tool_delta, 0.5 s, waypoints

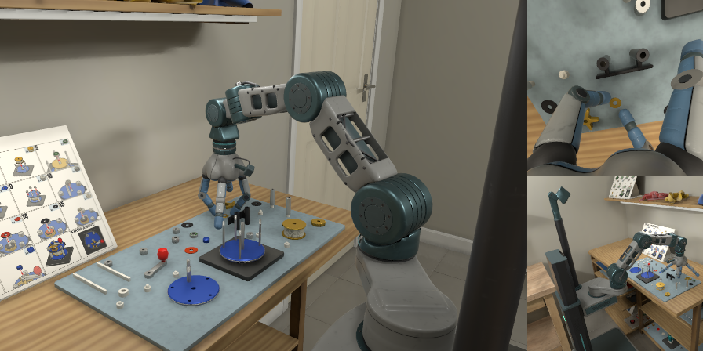R -91 481 1118, 0 100 0, -100 0 3, 27, tips 0 -23 157, 124 0 138, 0 23 157, -124 0 138. Base. Camera 507, 1 32 95, 100 -2 0

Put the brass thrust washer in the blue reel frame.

R500500501500500500483t500508500i500500500m500491500r500500500 B500500500
